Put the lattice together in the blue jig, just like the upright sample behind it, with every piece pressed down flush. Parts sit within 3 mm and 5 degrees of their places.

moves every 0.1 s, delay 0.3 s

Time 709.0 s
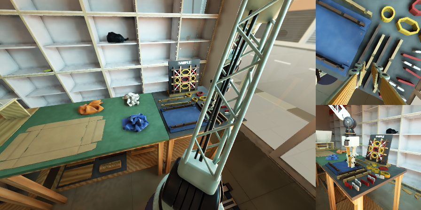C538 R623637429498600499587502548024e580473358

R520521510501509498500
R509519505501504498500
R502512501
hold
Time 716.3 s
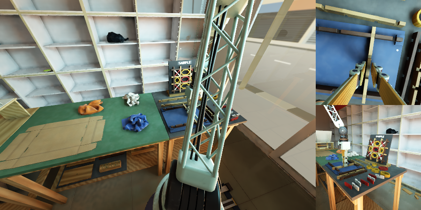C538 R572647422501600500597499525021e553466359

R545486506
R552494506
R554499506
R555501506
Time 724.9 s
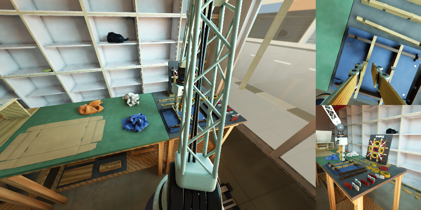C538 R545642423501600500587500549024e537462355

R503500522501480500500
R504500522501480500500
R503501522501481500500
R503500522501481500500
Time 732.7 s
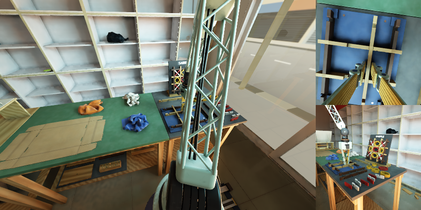C538 R558652428500600500475500597021e546469365

R499482502
R498473505
R494470515500500500503
R489475529
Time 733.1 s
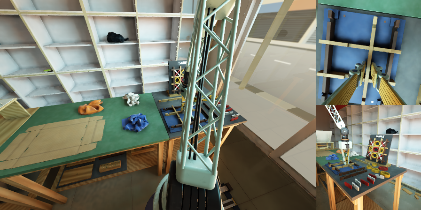C538 R558650428501600500475500597021e545467363

R485487542
R483495548
R481499551
R481501552
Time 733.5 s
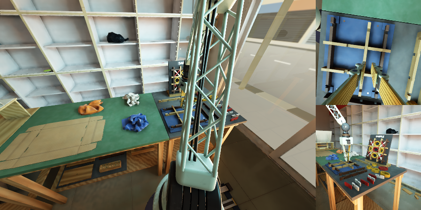C538 R555639437501600501475500597024e541466361

R482501552
R484502553
R490502553
R498503552
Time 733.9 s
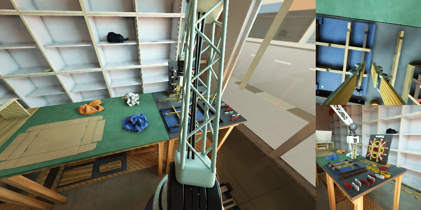C538 R547637460501600499475502597024e537474374

R505509542502500501500
R507520528
R507525514
R504520505
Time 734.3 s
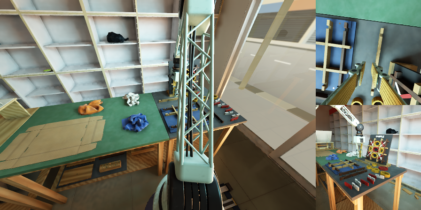C538 R545638478501600498475502597024e537485387

R501511501
hold
hold
hold
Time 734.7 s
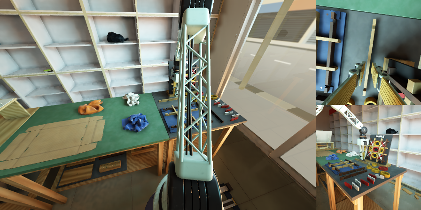C538 R547646484500600499475501597024e538490391

R500505499
R500510499
R500514500
R500515500
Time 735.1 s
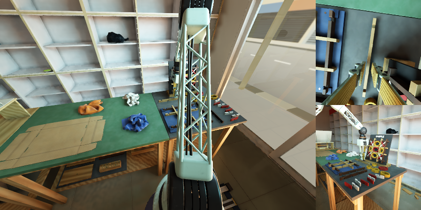C538 R547647484500600500475500597024e538489391

R500513500
R500509500
R500504500
hold
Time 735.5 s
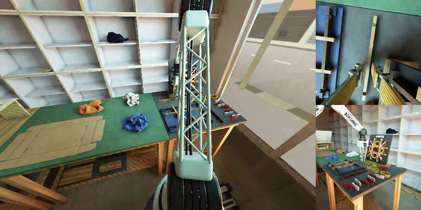C538 R547652483500600500475500597024e538492394

hold
R500499500500500500476
hold
hold
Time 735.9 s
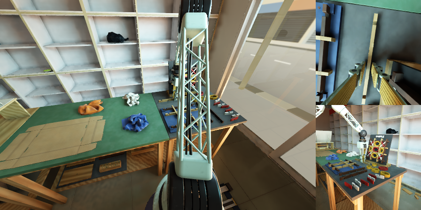C538 R547654483500600500475500597024e538493394

hold
hold
hold
hold
hold
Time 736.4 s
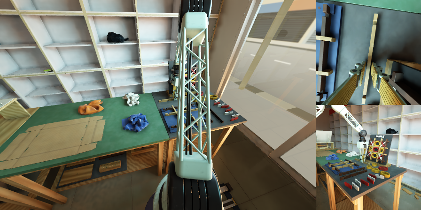C538 R547654483500600500475500597011e538492394

R500499500
R500494500
R501487500
R501476497
R502468492
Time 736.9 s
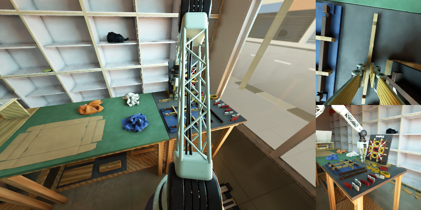C538 R547654483500600500475500597010e538492394

R505469478
R509477465
R512488453
R513494449
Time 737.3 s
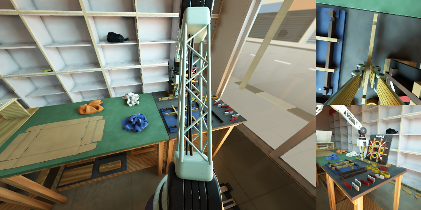C538 R548642480500600501475500597010e538485386

R514498447
R514499446
R514500446
R514500446
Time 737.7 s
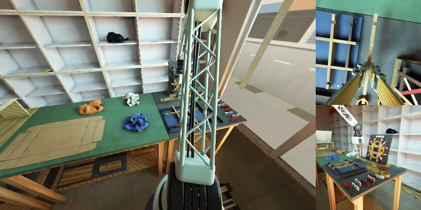C538 R552639462500600502475498597010e541473372

R514500446
R514500446
R514501447
R513502451498500500500
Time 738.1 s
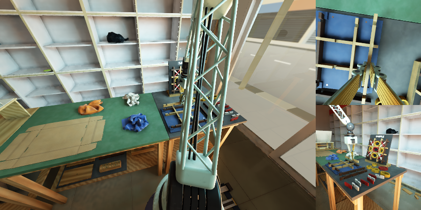C538 R559638437500600502475498597010e544465360

R511506458
R509509466
R505511480
R502510491
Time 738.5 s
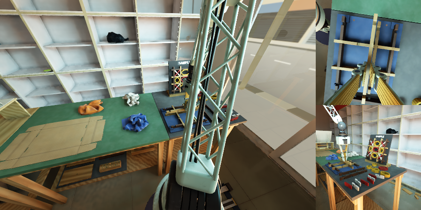C538 R564639417499600502475498597010e547459349

R501507498
hold
hold
hold
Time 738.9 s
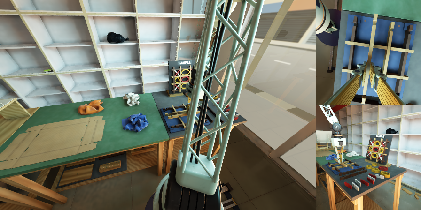C538 R565643411500600500475499597010e548460349

R497503501493500498500
R496506502486500496500
R496507505487500496500
R498505504495500498500
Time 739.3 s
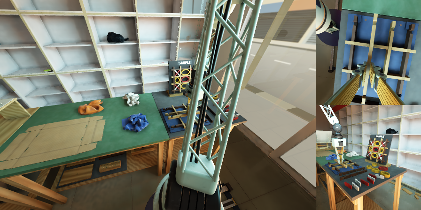C538 R565644412501600495475505597010e548460351

R499507500508500502500
R501509496515500504500
R505506497512500503500
R506503500503500501500
